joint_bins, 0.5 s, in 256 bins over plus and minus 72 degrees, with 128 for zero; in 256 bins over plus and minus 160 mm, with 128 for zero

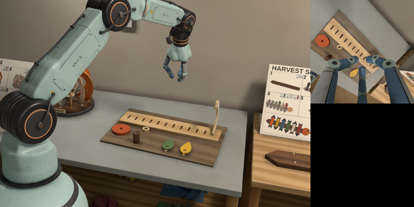R joints 29 42 62 13 63 46, 601 -287 246, 21 6 -98, 18 -98 -2, 22, tips 0 -19 146, 16 10 146, -17 10 146. Torso joints 307. Base. Camera -781 -530 831, 87 21 -45, 25 -97 3

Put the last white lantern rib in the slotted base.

144 144 102 127 138 132 40 128 128 128 128 128 128 128 128 128 128 128 128 128
